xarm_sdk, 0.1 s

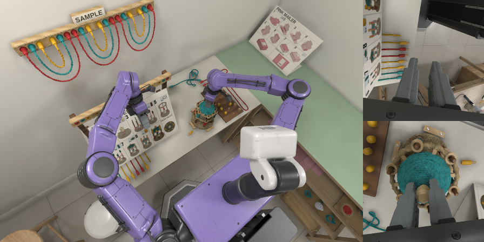R 437 -306 193, -4 -1 -100, -47 88 1, 19. L 470 68 312, -50 1 -87, -87 2 50, 19. Base. Camera 122 215 1096, 31 -33 -89, -59 -80 9
right.set_servo_cartesian([436.8, -306.5, 192.5, 179.5, -2.4, -151.9])
right.set_gripper_position(174)
left.set_servo_cartesian([470.1, 67.8, 312.4, 150.1, 0.2, -91.4])
left.set_gripper_position(168)
base.move(0.0, 0.0, 0.0)

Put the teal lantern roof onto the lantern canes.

right.set_servo_cartesian([437.1, -306.5, 191.4, 179.5, -2.9, -151.9])
right.set_gripper_position(310)
left.set_servo_cartesian([470.5, 67.6, 312.2, 150.1, 0.2, -91.4])
